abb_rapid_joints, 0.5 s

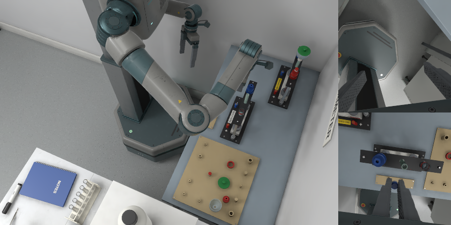R joints 69 26 -78 109 73 -98 80, 537 -72 1042, -1 0 -100, 0 -100 0, 14. L joints -34 5 -8 138 -158 98 -121, 200 117 837, 3 -39 -92, 71 -64 29, 128. Torso joints 884. Base. Camera 635 -850 2309, -24 38 -89, 91 41 -6
T_ROB_R: MoveAbsJ [69.1,25.5,-78.1,108.6,73.1,-98.5,79.9], vmax, fine, tool0;
T_ROB_R: g_MoveTo 13.6;
T_ROB_L: MoveAbsJ [-33.8,4.8,-8.2,138.0,-158.4,97.5,-121.2], vmax, fine, tool0;
T_ROB_L: g_MoveTo 128.0;
Set_torso [884.4];
Set_base [0.0,0.0,0.0];

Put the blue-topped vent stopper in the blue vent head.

T_ROB_R: MoveAbsJ [71.5,18.4,-78.4,98.1,73.1,-97.8,76.7], vmax, fine, tool0;
T_ROB_R: g_MoveTo 0.4;
T_ROB_L: MoveAbsJ [-33.8,4.8,-8.2,138.1,-158.3,97.6,-121.1], vmax, fine, tool0;
Set_base [0.0,-0.1,0.0];
